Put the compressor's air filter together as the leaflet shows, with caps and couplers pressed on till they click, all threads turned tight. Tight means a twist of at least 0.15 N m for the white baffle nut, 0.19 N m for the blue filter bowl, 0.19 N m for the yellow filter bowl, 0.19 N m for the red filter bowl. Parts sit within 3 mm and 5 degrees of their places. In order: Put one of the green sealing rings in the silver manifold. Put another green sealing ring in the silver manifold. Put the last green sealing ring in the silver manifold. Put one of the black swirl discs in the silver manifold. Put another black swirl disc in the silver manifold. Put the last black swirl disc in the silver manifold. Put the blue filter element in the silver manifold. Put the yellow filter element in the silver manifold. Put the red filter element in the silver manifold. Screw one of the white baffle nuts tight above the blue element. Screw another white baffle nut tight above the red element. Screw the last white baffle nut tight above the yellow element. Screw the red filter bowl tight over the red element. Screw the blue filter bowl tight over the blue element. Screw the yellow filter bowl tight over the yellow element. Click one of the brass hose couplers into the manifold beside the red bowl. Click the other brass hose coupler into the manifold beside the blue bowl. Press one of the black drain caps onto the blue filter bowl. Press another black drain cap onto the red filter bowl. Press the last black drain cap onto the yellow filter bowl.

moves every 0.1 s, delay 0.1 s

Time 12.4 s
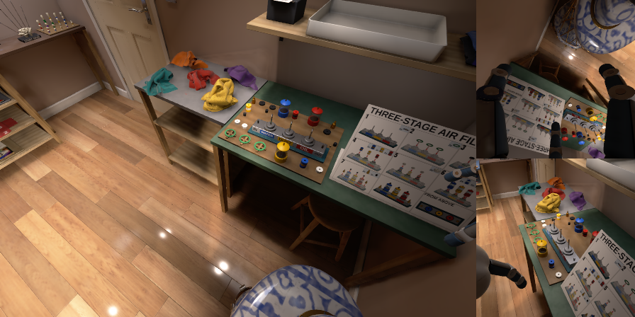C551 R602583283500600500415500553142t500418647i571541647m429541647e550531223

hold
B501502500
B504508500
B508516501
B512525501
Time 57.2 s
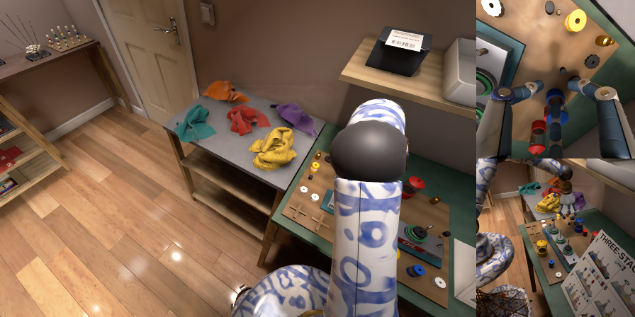C551 R598648361509599509552488584045t500470646i527515646m474515646e544556296

R489521541499504501500
R493516536498504502500
R496509529496505503500
R499503521496505503500
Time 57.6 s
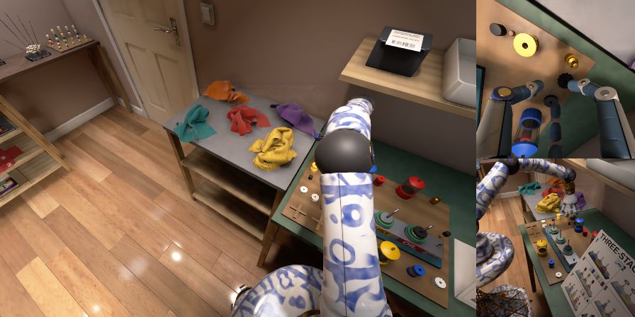C551 R593655378507600504557492582045t500470646i527515646m474515646e546571308

R501500511498503502500
R501500503
R500500500
hold
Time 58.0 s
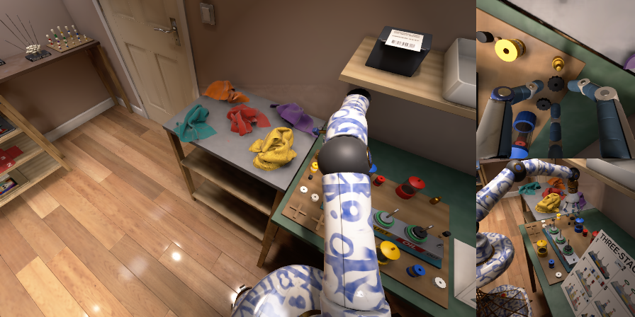C551 R593656383505600501560496580045t500470646i527515646m474515646e551580312

hold
R501509500500500501500
R502518500499500503500
R502519501499500504500
R502515501500500503500
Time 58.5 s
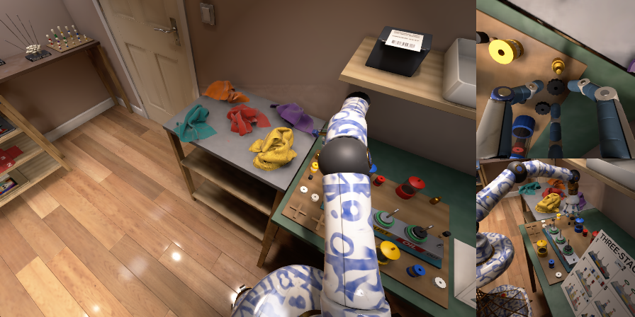C551 R593660383503600500560498580045t500470646i527515646m474515646e552582313

R501509500500500502500
R501504500
Rt500504500i496498500m504498500
Ri492496500
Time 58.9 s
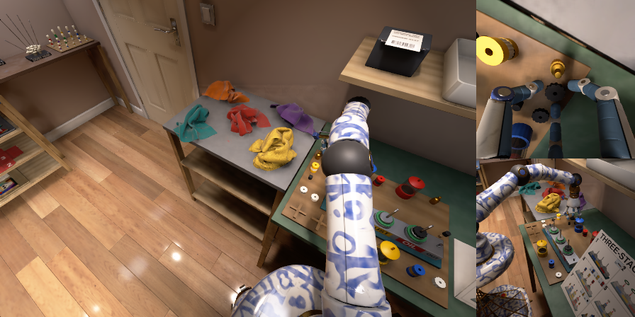C551 R593663383500600500560500580045t500469646i527515646m474514646e555585314

hold
Rt500504500i496498500
Rt500504500i497498500m503498500
Rt500504500
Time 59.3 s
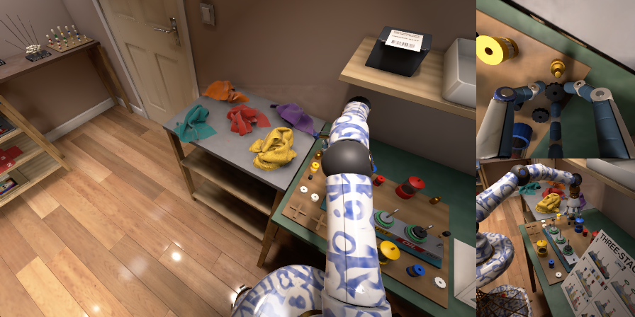C551 R593663383500600500560500580035t500473646i520512646m477513646e555585314

R500504500t500505500m503498500
Rt500501500m501500500
Rt500504498i495497498m504497498
Rt500506498i492495497m507495497
Rt500506498i493496497m507496497
hold
Rm506497498
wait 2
R500498501
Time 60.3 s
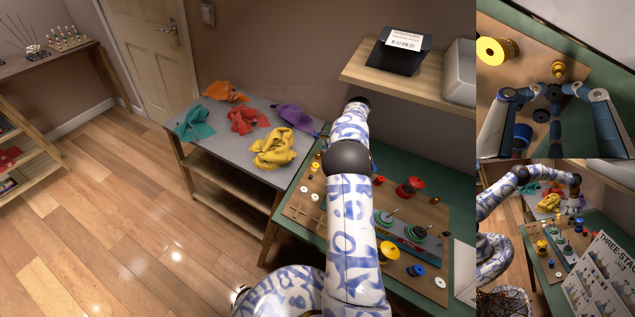C551 R593663383500600500560500580028t500476646i517510645m480511645e555585314

R500493499
R501486488502501498500e486480493
R501482475503501497500t500503499i497499499m504498499
R500478464504500497500i497498499
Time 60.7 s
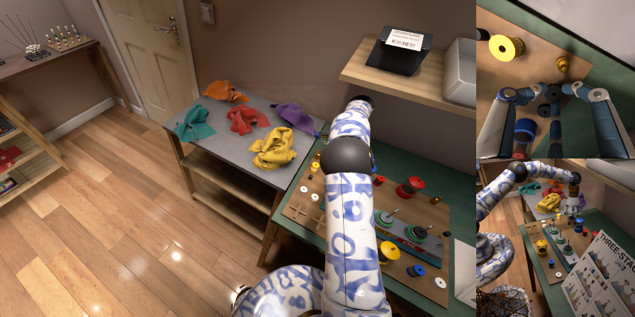C551 R593659379501600502561498579028t500477646i517510645m480511646e552581312

R501475456503500498500t500504499i496498498m505497498
R501470449502501498500i494497497m506496497
R501467446t500505498m507496497
R501464444498500500500i494497498
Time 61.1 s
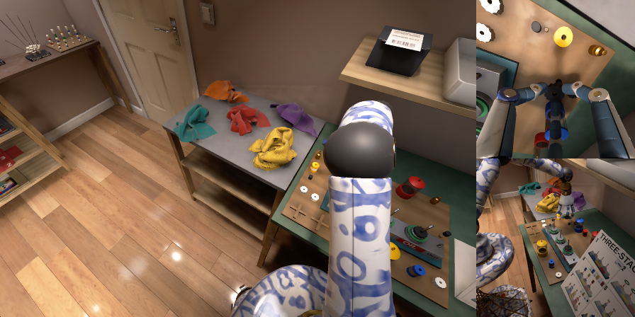C551 R594648359504600507561492579028t500477646i517510645m480511646e544559299

R502464445496500501500e495467460
R502469449495501502500e497474464
R502475453495501502500e500478467
R502485461496501502500e502484473
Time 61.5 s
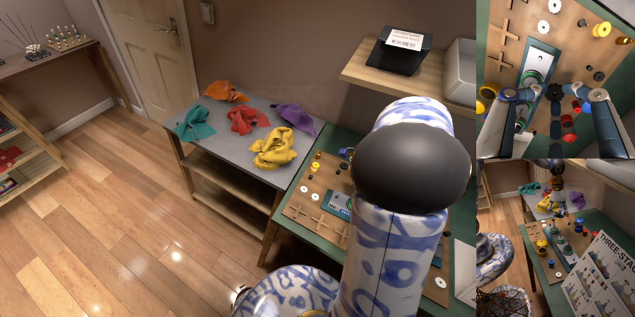C551 R594635336502600504562496579028t500477646i518510646m480512646e542544281

R502494470497500502500e503490482
R502498483497500501500
hold
R500500500
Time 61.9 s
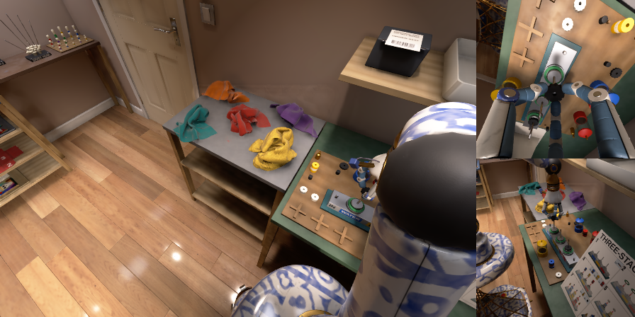C551 R595632325500600500562500579028t500477646i518510646m480512646e543539272

hold
hold
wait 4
R501503499
R502506499
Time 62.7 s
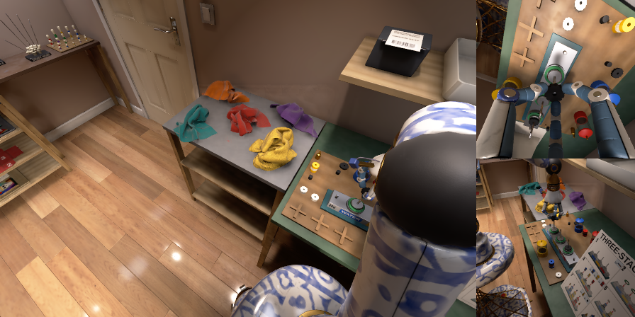C551 R595632325500600500562500578028t500477646i518510646m480512646e543539272

R501507499
R500509499
R500513500
R500518500
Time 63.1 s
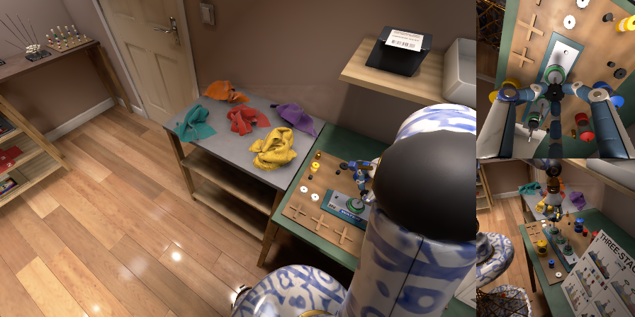C551 R595636325500600500562500578028t500477646i518510646m480512646e543539274

R500523500
R500525499
R501519500
R500512500
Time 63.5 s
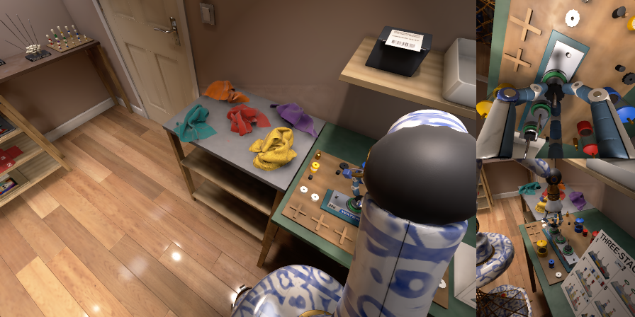C551 R595645325500600500562500578028t500477646i518510646m480512646e544542278

R500506500t500503499i495497498m505496498
Rt500502499i496498498m504497498
hold
hold
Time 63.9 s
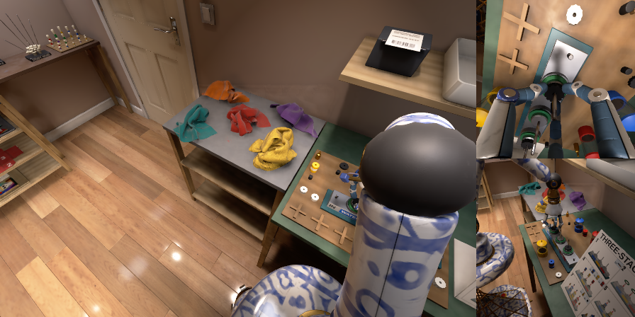C551 R595649325500600500562500578029t500477646i518510646m480511646e544543280

Rt500501499i498499499m502499499
Rt500501500i500500501m501500500
Rt500499500i501500500m499501500
Rt500498500i501501500m499501500
Rt500498500i502501500m498501500
Rt500497500i503502500m497501500
Ri505503500m497502500
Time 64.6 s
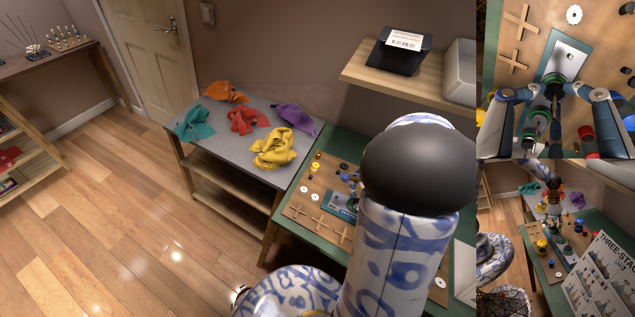C551 R595649325500600500562500578033t500474646i520511646m478513646e544543280

Rt500497500i505503500
Rm498501500
Rm498501501
Ri501501501
hold
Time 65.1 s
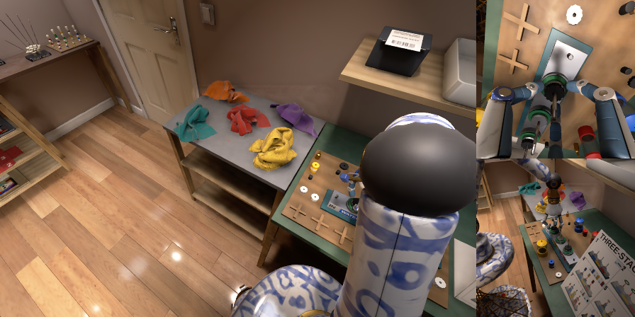C551 R595649325500600500562500578043t500471646i525515647m474515647e544543280

hold
R499494503499498501500
R497488509498496501500t500499501i501500500
R497489516498494501500
R497494523499492501500
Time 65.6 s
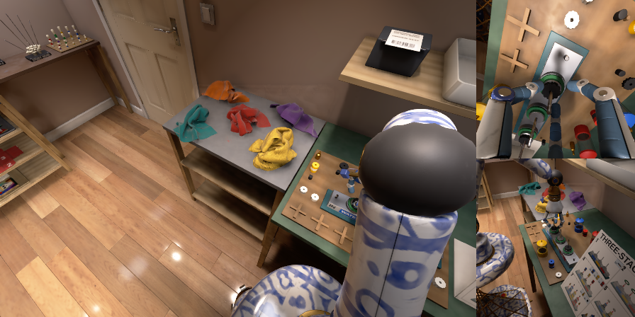C551 R595645328499600498559502581044t500470647i526515647m474515647e544543280

R498499529501489501500
R499503534503485501500e504514518
R500507537504482501500e505516520
R502510539504481500500
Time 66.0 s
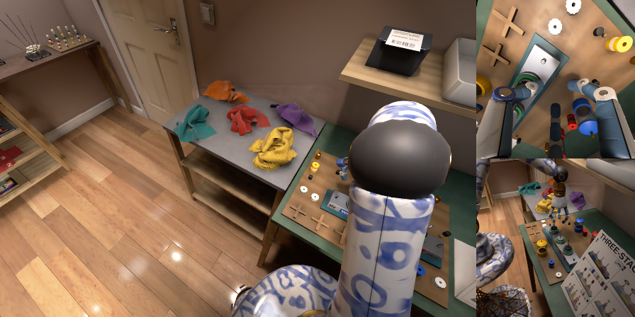C551 R594645341498600499542501591045t500470647i526515647m474515647e545548287

R505512540504482498500
R508513539505484497500
R511514537504488496500
R515514534503493495500
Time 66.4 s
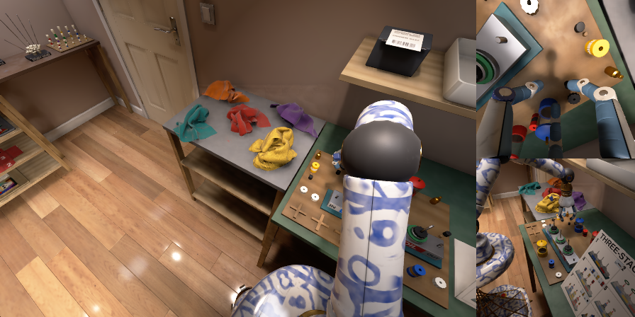C551 R596650359501600504517496598045t500470647i526515647m474515647e549556296

R517513530503499494500
R518510525503503494500
R517505519502507495500
R514501514501508496500
